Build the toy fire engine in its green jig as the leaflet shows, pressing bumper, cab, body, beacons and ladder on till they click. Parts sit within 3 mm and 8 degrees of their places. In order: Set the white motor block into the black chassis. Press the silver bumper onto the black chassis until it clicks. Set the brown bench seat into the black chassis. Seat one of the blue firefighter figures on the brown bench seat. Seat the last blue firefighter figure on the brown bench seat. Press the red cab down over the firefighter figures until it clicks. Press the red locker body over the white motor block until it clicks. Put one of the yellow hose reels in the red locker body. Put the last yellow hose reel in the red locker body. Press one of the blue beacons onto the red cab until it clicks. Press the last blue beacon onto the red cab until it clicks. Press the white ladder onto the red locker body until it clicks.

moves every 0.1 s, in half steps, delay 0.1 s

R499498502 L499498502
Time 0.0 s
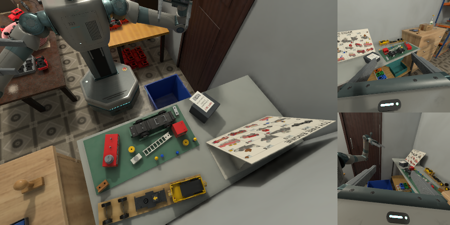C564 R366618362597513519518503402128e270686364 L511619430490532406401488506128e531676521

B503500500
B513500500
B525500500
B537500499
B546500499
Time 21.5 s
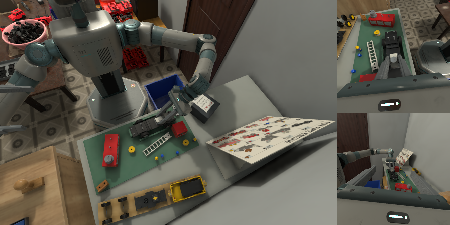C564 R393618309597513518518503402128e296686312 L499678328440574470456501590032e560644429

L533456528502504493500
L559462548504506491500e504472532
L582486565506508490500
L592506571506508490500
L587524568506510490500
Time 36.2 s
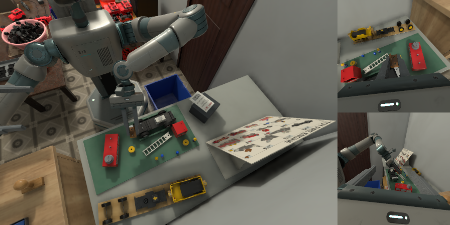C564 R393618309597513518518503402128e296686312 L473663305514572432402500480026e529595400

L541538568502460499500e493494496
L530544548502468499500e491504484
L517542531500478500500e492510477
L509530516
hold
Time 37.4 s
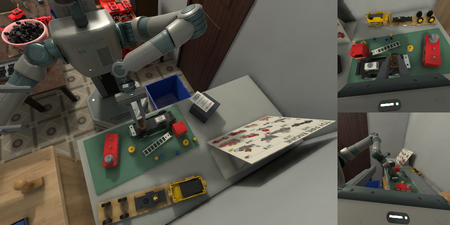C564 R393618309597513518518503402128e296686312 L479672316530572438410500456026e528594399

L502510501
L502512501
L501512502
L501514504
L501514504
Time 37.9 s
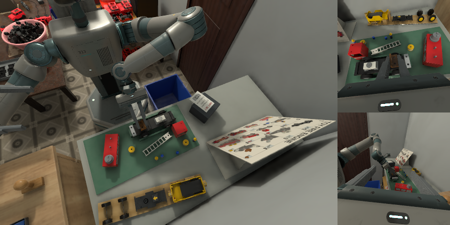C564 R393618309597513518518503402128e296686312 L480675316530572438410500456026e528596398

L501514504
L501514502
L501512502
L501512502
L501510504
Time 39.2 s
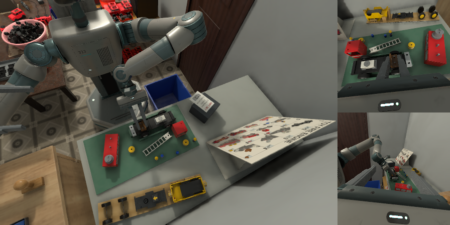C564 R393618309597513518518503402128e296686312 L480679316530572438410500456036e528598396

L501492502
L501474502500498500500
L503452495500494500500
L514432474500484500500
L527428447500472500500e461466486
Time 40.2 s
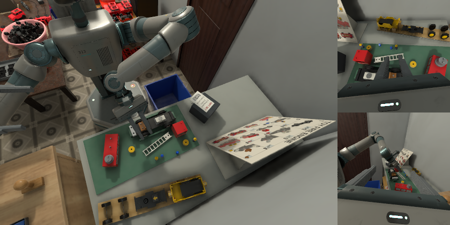C564 R393618308597513518518503402128e296686312 L487667300545573449424500435033e518593389

L544542416500460500500
L536540434500468500500
L527534455498476501500
L518522474498486499500
hold
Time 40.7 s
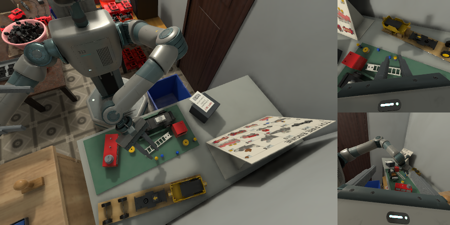C564 R393618308597513518518503402128e296686312 L496675283556574464446501416033e507604373

hold
L501500502
hold
hold
L508516498500500500497
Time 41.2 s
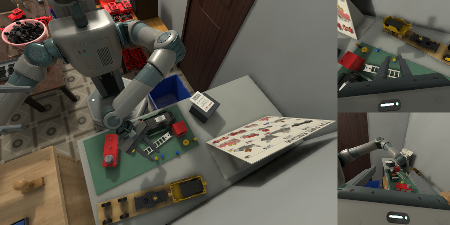C564 R393618309597513518518503402128e296686312 L497676282558574464447500415033e507604372

L515532494e501522489
L518542491e501526487
L518538491
L511524495
hold
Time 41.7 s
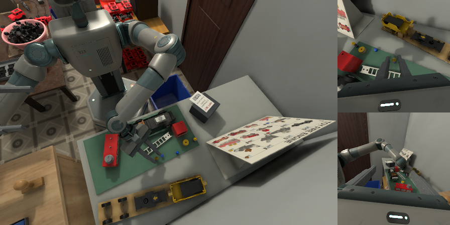C564 R393618308597513518518503402128e296686312 L499683280558574465447501415030e507608371

hold
hold
hold
L501498504500500500470
hold
hold
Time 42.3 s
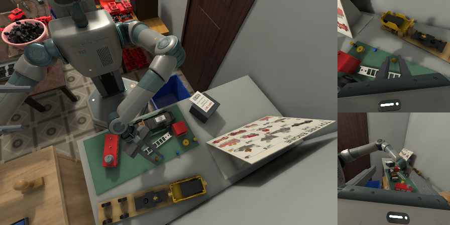C564 R393618309597513518518503402128e296686312 L500684280558574464447501415015e507608371

hold
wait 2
L499486504
L495462512500502500500
L484440531500508500500
L469426560500514500500
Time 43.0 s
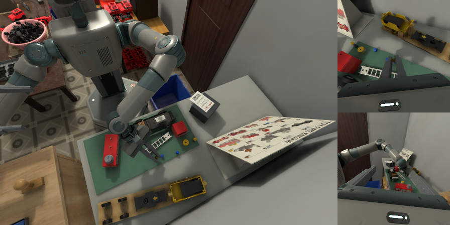C564 R393618308597513518518503402128e296686312 L499681281557574464446501416014e508606373

L455424587500518500500
L447432603501520502500e528434567
L442444613501522502500e527438567
L439458620501524502500e524444566
L439472618502522499500
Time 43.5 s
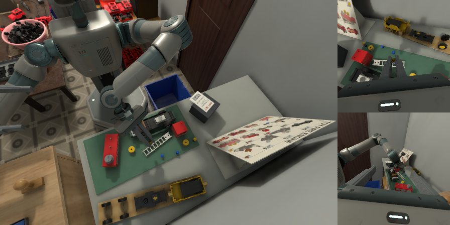C564 R393618309597513518518503402128e296686312 L489667299552573456435500424014e514592386

L443488611502522499500
L454504591502518501500
L468518565502514501500
L482522540
L491516519500504500500
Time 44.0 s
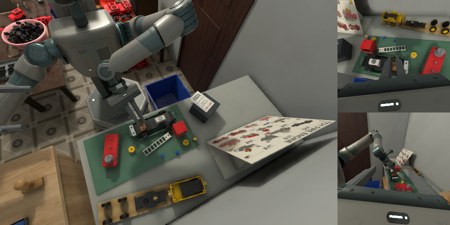C564 R393618309597513518518503402128e296686312 L480666317546573450426500433014e517588393

L496508509500502500500
hold
hold
hold
L501500502
L501504502
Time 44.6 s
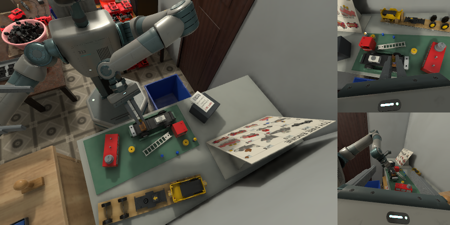C564 R393618309597513518518503402128e296686312 L478668319544574449424500435014e518589393

L501508502
L501512502
L501514504
L501514504
L501512504
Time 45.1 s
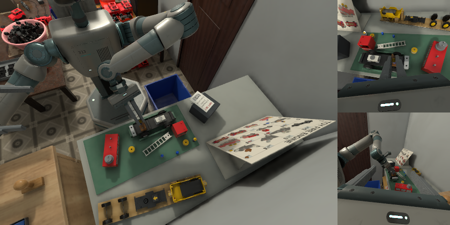C564 R393618308597513518518503402128e296686312 L478671319545574449424500435014e518590392

L501510502
Le497500497
hold
hold
hold
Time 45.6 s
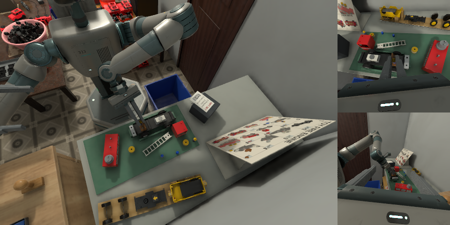C564 R393618309597513518518503402128e296686312 L478672319545573449424500435014e517590391

L501500502500500500516
hold
L501498502
L501492504
L507474502
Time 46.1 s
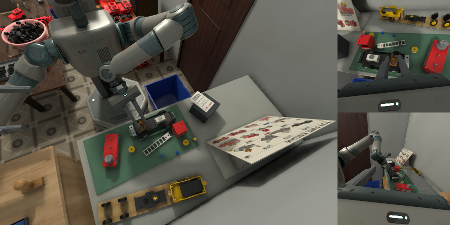C564 R393618308597513518518503402128e296686312 L478672319545573449424501435030e517590391

L521456501
L555446496500498500500
L589450492
L617462487501498502500e568514569
L631476485501498502500e573524569
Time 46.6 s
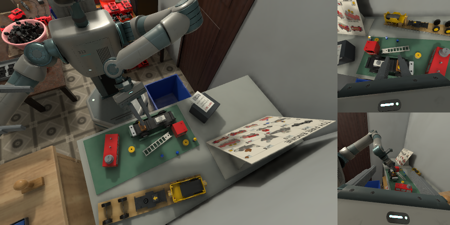C564 R393618309597513518518503402128e296686312 L490663317545574450425501434030e525589401

L637486484e569532564
L635496484500498500500e565540557
L636508482e559544550
L635516480500498500500e555548541
L633526479e549550534
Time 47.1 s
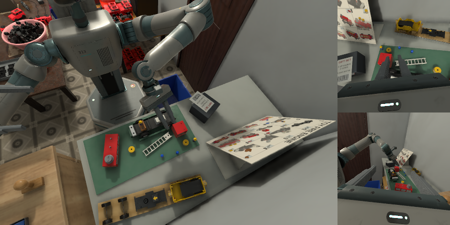C564 R393618309597513518518503402128e296686312 L515662314545574451426500433030e536595411

L629534478498496501500e544552525
L616546477e535552515
L599552475
L573552478
L549546483
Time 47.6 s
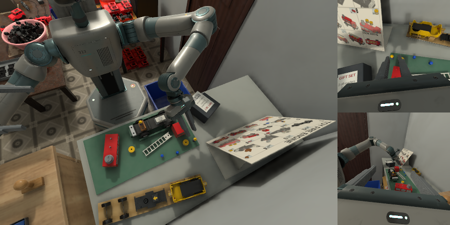C564 R393618309597513518518503402128e296686312 L541672308545575451427500432030e546607417

L526530489
L511514495
hold
hold
hold
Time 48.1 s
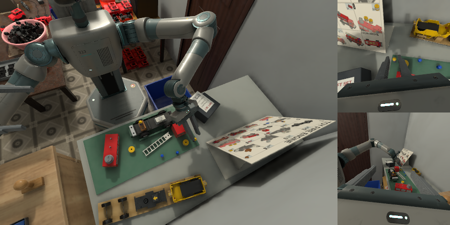C564 R393618309597513518518503402128e296686312 L544676306545574451427500432030e547610416

hold
hold
hold
L498498501
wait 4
L507516496
L512534491
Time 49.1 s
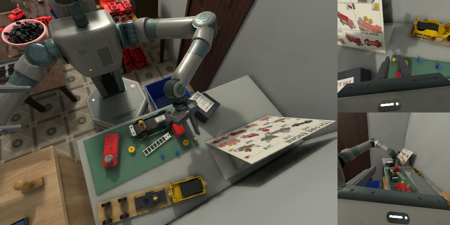C564 R393618309597513518518503402128e296686312 L544676306546574451427500432030e547610416

L515542488
L513538488
L509522494500500500500
L504510499
hold
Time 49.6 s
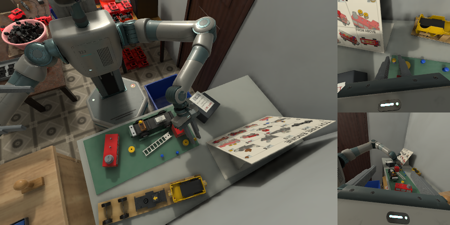C564 R393618308597513518518503402128e296686312 L547683303546574451427500432030e548614413

hold
hold
L501498502500500500470
hold
hold
hold
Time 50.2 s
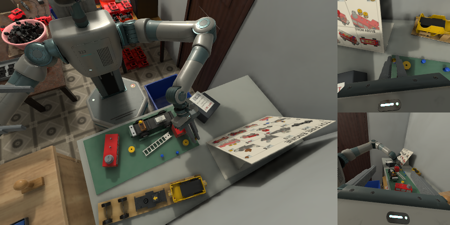C564 R393618309597513518518503402128e296686312 L547684303546575451427500432014e548614413

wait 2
L499494502
L499474502e494484500
L495446503e491472505
L473420507e482456503
L443406511e475446500
L409416514500502500500e466444489
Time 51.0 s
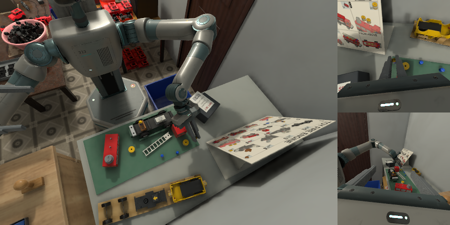C564 R393618309597513518518503402128e296686312 L545677304545575451427500432014e546610414

L385434519e461446479
L371456522500502500500e456452468
L364472524e452456461
L362486525500502500500e448460454
L360494525e444464447
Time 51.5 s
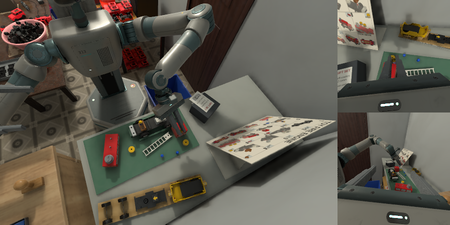C564 R393618309597513518518503402128e296686312 L520664307545574450426500433014e536597409

L359502524502502501500e439466442
L362508525502504501500e434470439
L371512522
L385516521
L412518518
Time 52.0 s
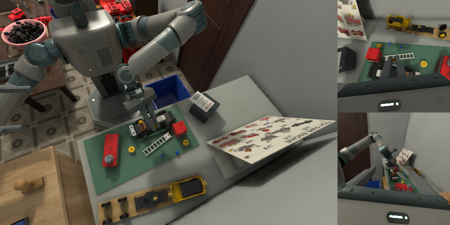C564 R393618308597513518518503402128e296686312 L494665311544574450425500434014e526591399

L437518513500502500500
L465512509
L485506506
hold
hold
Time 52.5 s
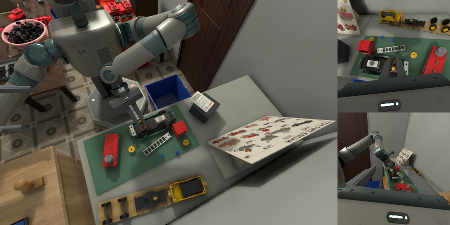C564 R393618308597513518518503402128e296686312 L481668314544574450424500435014e519590392

hold
L501500502
L501504502
L501508502
L501512502
L501512502
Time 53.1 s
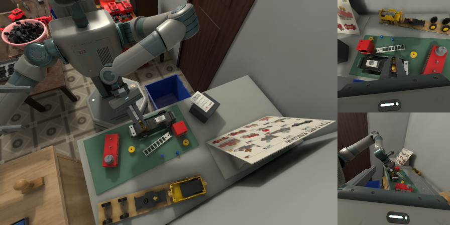C564 R393618309597513518518503402128e296686312 L481669314544575450424500435014e519591391

L501514502
L499514502
L501514502
hold
hold
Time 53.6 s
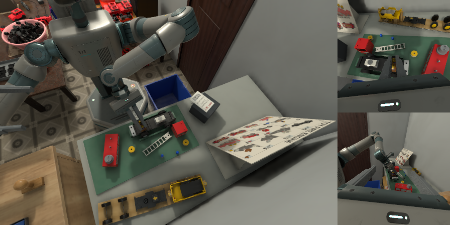C564 R393618308597513518518503402128e296686312 L481672313544574450424501435014e519592390

hold
L501502504501500502510
L501500502500500500506
L501498502
hold
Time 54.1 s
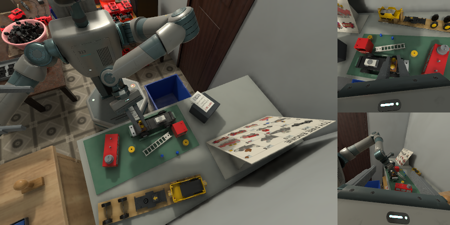C564 R393618308597513518518503402128e296686312 L481672313544574449424500435020e519593390

L501492502
L502478501500494500500e490486503
L509462502500486500500e483476505
L521454503500476500500
L532456504500464500500
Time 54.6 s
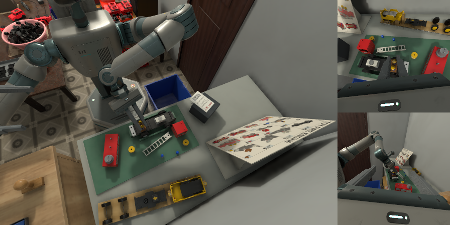C564 R393618309597513518518503402128e296686312 L482667313547574452429501430020e516589391

L544466503500458500500
L548474502500454500500
L552482500500454500500
L552486502500452500500
L552490502500452500500
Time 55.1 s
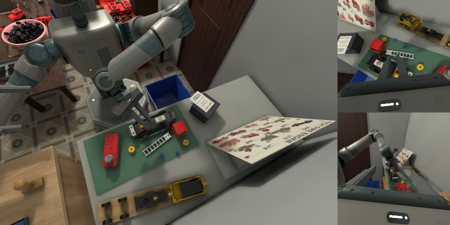C564 R393618308597513518518503402128e296686312 L491662313559575470454501411020e512588389

L552494502500452500500
L555496504498454501500e484508478
L555498504498454501500
L555500504498454501500
L553504504500454500500
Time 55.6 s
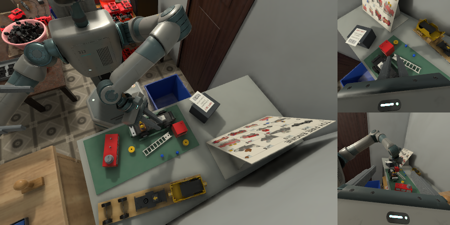C564 R393618309597513518518503402128e296686312 L501662313565575489483500401020e510589385

L553506504500452500500
L551510505500452500500
L551512505500454500500
L551516505500454500500
L549520505498456501500
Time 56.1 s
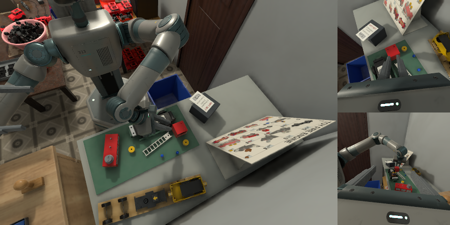C564 R393618308597513518518503402128e296686312 L513664314564576514520501402020e508595379

L543522507498460501500
L536524509498468499500
L525524510499476498500
L517518508500484500500
L507508504500492500500
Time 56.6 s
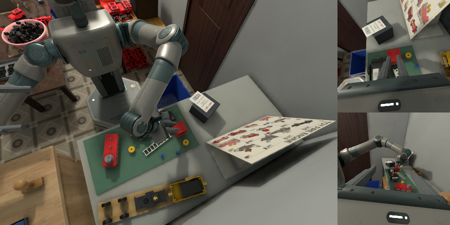C564 R393618309597513518518503402128e296686312 L520669315559576528542500409020e509601375

hold
hold
hold
L501498504500500500540
L501498504500500500540
L501498504500500500531
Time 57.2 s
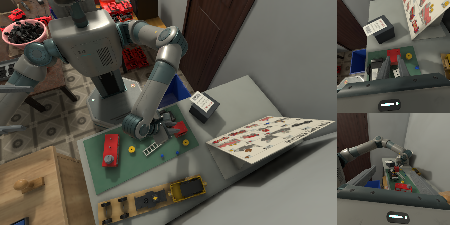C564 R393618309597513518518503402128e296686312 L520669315559576529543500410056e508602375

hold
hold
hold
L503502503
L510520508
L520542511
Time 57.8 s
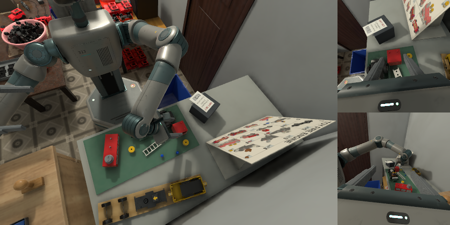C564 R393618309597513518518503402128e296686312 L521670315559575529543500410072e509602375

L529562515
L531572516
L529564515
L522552513
L513530509
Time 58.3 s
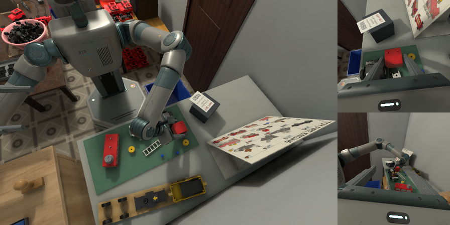C564 R393618308597513518518503402128e296686312 L526681317559575529543501410072e514607375

hold
hold
hold
hold
hold
L501498504500500500460
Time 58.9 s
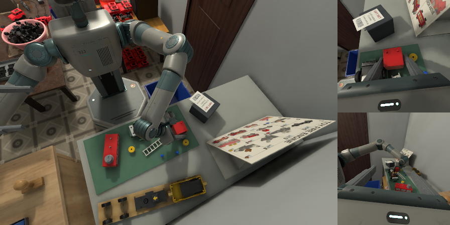C564 R393618309597513518518503402128e296686312 L527685318559575529543500410072e515609376

L501498504500500500460
L501498502498500501460
L501498502498500501490
L501498502500500500490
L501498502500500500490
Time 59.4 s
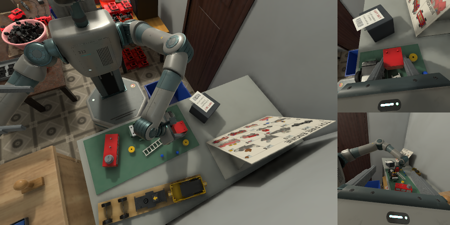C564 R393618309597513518518503402128e296686312 L527685318559576528543500410058e516609376

L501496502500502500500
L501480502500508500500
L498462501500516500500
L493448498500528500500
L489446497500538500500e502454531
L486450495500544500500
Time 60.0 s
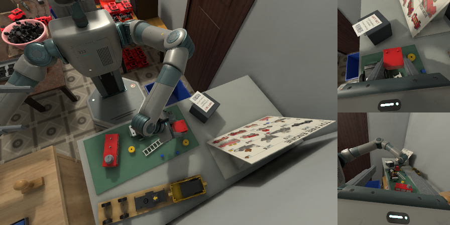C564 R393618309597513518518503402128e296686312 L526678317562576520530500405058e516604380

L484456494500548500500
L482462495500550500500
L478466496500550500500
L476470494500550500500
L476474494501550502500
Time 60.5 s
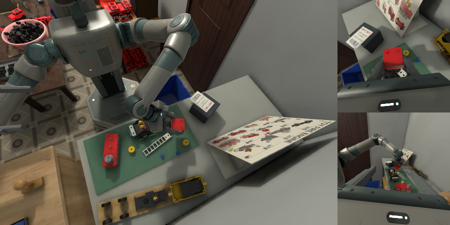C564 R393618309597513518518503402128e296686312 L522671316566575497495500400058e519596388

L476474494500550500500
L474476495500550500500
L472478495500550500500
L472480495501550502500e528488544
L472482495499550502500
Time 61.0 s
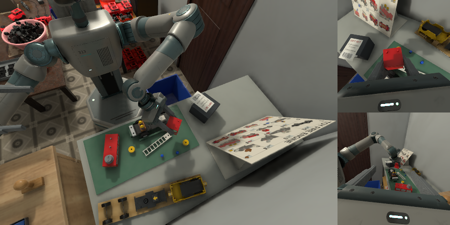C564 R393618309597513518518503402128e296686312 L517666314562575476463501407058e524593395

L472482495498550501500
L470482498500550500500
L470484498500550500500
L468484498500550500500
L468486498500550500500
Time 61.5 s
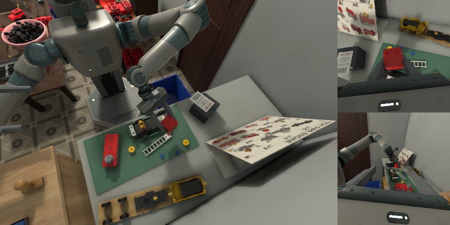C564 R393618309597513518518503402128e296686312 L510663313547575454430501428058e532592407

L466486499500550500500e532512543
L466486499499550502500e532514543
L466488499499550502500
L467488501499550502500
L465490501500550500500
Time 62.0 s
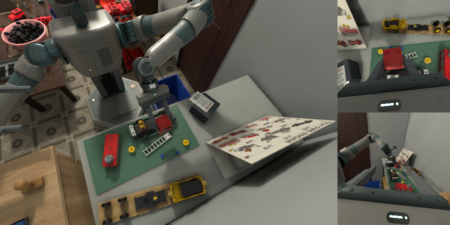C564 R393618309597513518518503402128e296686312 L504661312530576442411500454058e537594414

L465490501500550500500
L465490501500550500500
L466492503498550501500e527528530
L466492503498552501500e524526527
L466492505498552501500
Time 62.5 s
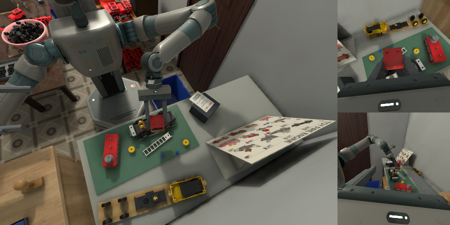C564 R393618309597513518518503402128e296686312 L496659312505576435400500493058e545600423

L464492506500550500500
L464492506501550502500
L464494506501550502500
L466496505498550501500
L467496507498550501500
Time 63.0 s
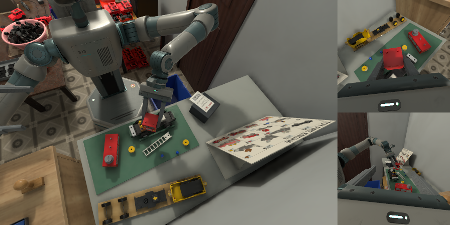C564 R393618309597513518518503402128e296686312 L489658313481576437404500528058e549607425

L467496507498552501500
L467498509500552500500
L468500511500552500500
L468502511500550500500
L468502511498550501500e502536468
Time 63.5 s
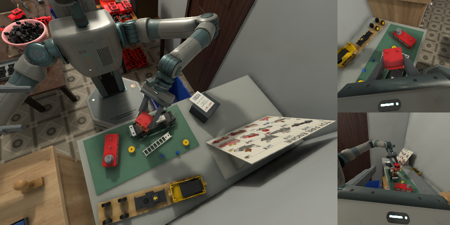C564 R393618309597513518518503402128e296686312 L482658314462576447419500558058e551614423

L470504510498550501500
L472506512498550501500
L476510511501548502500
L480512510500544500500
L486512508500534500500
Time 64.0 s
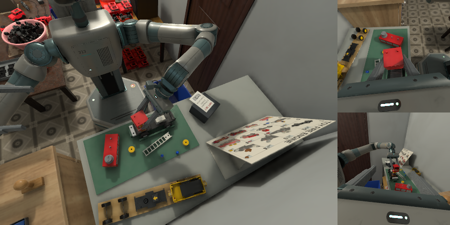C564 R393618309597513518518503402128e296686312 L477660315446575463444500583058e552621416

L490512509500524500500
L496508507500514500500
hold
hold
hold
